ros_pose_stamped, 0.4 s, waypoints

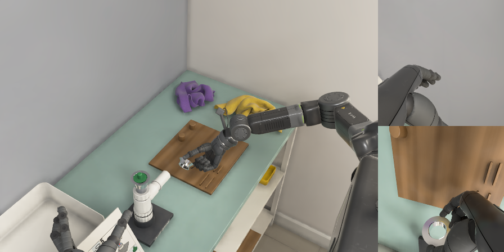R 567 -285 92, 67 71 -23, -1 -30 -95, 36, tips 15 11 124, 15 80 125, 7 44 70, -10 41 63, -21 40 57. L 484 279 521, 42 -89 17, -90 -43 -1, 96, tips 15 12 123, 21 -106 124, 4 -106 125, -13 -107 122, -28 -104 102. Base. Camera 139 614 1142, 32 -68 -66, -90 -44 2
right_pose: {position: {x: 0.5675, y: -0.2847, z: 0.0917}, orientation: {x: -0.754, y: 0.214, z: -0.287, w: 0.551}}
right_gripper: {position: 0.0361}
right_thumb: {thumb_x: 0.0154, thumb_y: 0.0107, thumb_z: 0.1243}
right_index: {index_x: 0.0149, index_y: 0.0798, index_z: 0.1252}
right_middle: {middle_x: 0.0065, middle_y: 0.0438, middle_z: 0.0703}
right_ring: {ring_x: -0.0098, ring_y: 0.0410, ring_z: 0.0627}
right_little: {little_x: -0.0215, little_y: 0.0401, little_z: 0.0568}
left_pose: {position: {x: 0.4839, y: 0.2786, z: 0.5208}, orientation: {x: 0.541, y: -0.349, z: 0.649, w: 0.406}}
left_gripper: {position: 0.0960}
left_thumb: {thumb_x: 0.0150, thumb_y: 0.0120, thumb_z: 0.1231}
left_index: {index_x: 0.0211, index_y: -0.1056, index_z: 0.1242}
left_middle: {middle_x: 0.0040, middle_y: -0.1062, middle_z: 0.1253}
left_ring: {ring_x: -0.0125, ring_y: -0.1069, ring_z: 0.1215}
left_little: {little_x: -0.0281, little_y: -0.1044, little_z: 0.1022}
base: {forward: 0.0000, left: 0.0000, turn_left: 0.000}

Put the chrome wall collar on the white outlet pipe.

right_pose: {position: {x: 0.5937, y: -0.2210, z: 0.1019}, orientation: {x: -0.638, y: 0.264, z: -0.251, w: 0.678}}
right_gripper: {position: 0.0214}
right_thumb: {thumb_x: 0.0149, thumb_y: 0.0138, thumb_z: 0.1243}
right_index: {index_x: 0.0147, index_y: 0.0771, index_z: 0.1251}
right_middle: {middle_x: 0.0065, middle_y: 0.0438, middle_z: 0.0702}
right_ring: {ring_x: -0.0099, ring_y: 0.0412, ring_z: 0.0626}
right_little: {little_x: -0.0213, little_y: 0.0401, little_z: 0.0569}
left_pose: {position: {x: 0.4841, y: 0.2788, z: 0.5207}, orientation: {x: 0.540, y: -0.349, z: 0.649, w: 0.406}}
base: {forward: 0.0000, left: -0.0001, turn_left: 0.000}
